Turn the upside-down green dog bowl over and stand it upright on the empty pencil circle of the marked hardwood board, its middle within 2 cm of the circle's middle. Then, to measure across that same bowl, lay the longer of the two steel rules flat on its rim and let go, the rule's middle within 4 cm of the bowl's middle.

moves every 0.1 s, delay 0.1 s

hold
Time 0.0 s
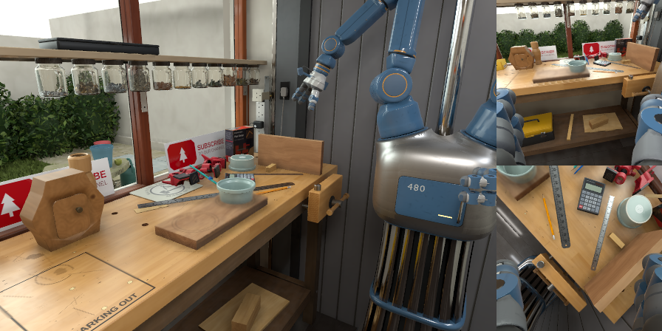C516 R557527566457590502479488597115t500428616i515570617m485570617e638430542 L617551401426507567567500574115t500572616i515429617m485429617e695490399

Rt500498499i500502499m500502499
Rt500493496i500508496m500508496
Rt500486490i500515491m500515491
Rt500483486i500518487m500518487
Rt500486487i500514488m500514488
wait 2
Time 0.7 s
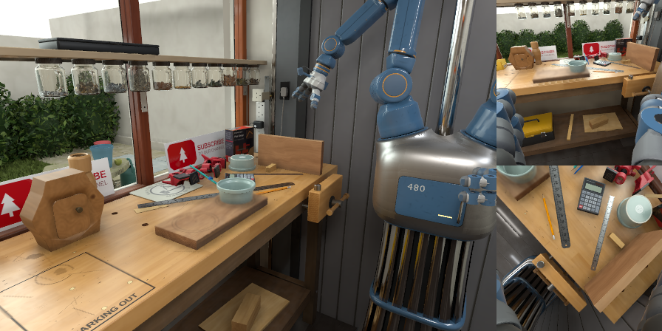C516 R557527566457590502479488597115t500413605i515586607m485586607e638430542 L617551401426507567567500574115t500572616i515429617m485429617e695490399

Rt500496496
Rt500497498i500503497m500503497
R498500503500501500500t500504504i500497502m500497502
R493501506500503500500t500510508i500491506m500491506
R486501512499506501500t500511509
R480502518498509502500t500505504
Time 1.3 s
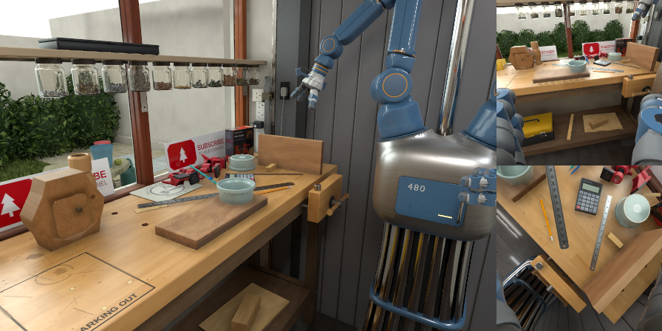C516 R555527568456590503482488598115t500417608i515583610m485583610e636430542 L617551401426507567567500574115t500572616i515429617m485429617e695490399

R473503524498512502500t500504503i500496502m500496502
R467503529498515502500i500500499m500500499
R464504531498516503500i500501499m500501499
R462504533498517503500
R462504533498517504500
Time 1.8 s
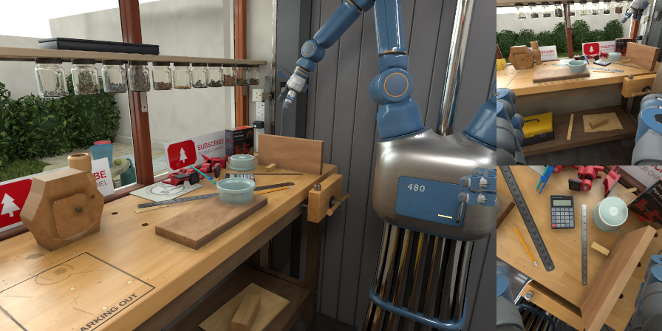C516 R538529583455588511509492599115t500422612i515575615m485575615e617430548 L617551401426507567567500574115t500572616i515429617m485429617e695490399

R463504533498517504500
R463504533497517504500
R463504533497516505500
R466508530498515505500
R470513527499513504500
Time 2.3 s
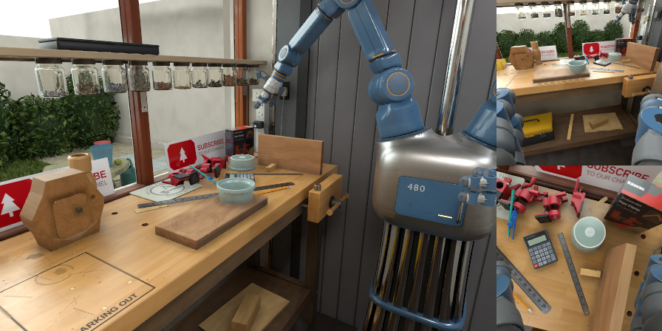C516 R517531601453586521540500592115t500423612i515575616m485575616e591436549 L617551401426507567567500574115t500572616i515429617m485429617e695490399

R476520522499509504500
R481526517499506503500
R486532513500504502500
R490537510500502501500
R492539509
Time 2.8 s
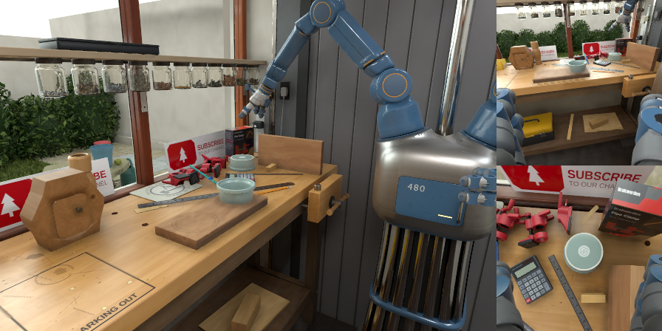C516 R505546611452584526552503585115t500423612i515575616m485575616e571449551 L617551401426507567567500574115t500572616i515429617m485429617e695490399

R492540508500501501500
R492539508
R492538508500501500500
R493534507500501500500
R493529505500501501500
